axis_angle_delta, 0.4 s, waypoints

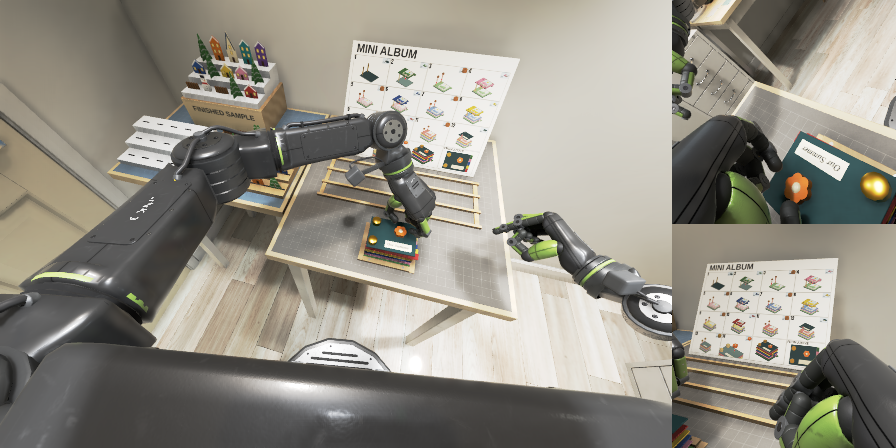R 380 -305 121, 38 65 -66, 92 -17 36, 0, tips 21 44 80, 17 48 125, 6 44 74, -10 40 66, -22 39 60. L 408 -122 73, 0 0 -100, 62 78 0, 16, tips 17 -25 107, 17 -70 108, 6 -44 74, -10 -40 66, -21 -39 59. Base. Head 5 57. Camera 92 3 548, 55 5 -83, 9 -100 0

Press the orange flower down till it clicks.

right position: 0.0 0.0 0.0; thumb: 0.0 0.0 0.0; index: 0.0 0.0 0.1; middle: 0.0 0.0 0.0; ring: 0.0 0.0 0.0; little: 0.0 0.0 0.0
left position: 0.0 0.0 0.3; rotation: 0.62 0.57 0.54 0.1; gripper: 1.0; thumb: 0.0 -0.3 0.0; index: 0.0 0.8 0.0; middle: 0.0 0.0 0.0; ring: 0.0 0.0 0.0; little: 0.0 0.0 0.0
base: 0.0 0.0 0.0
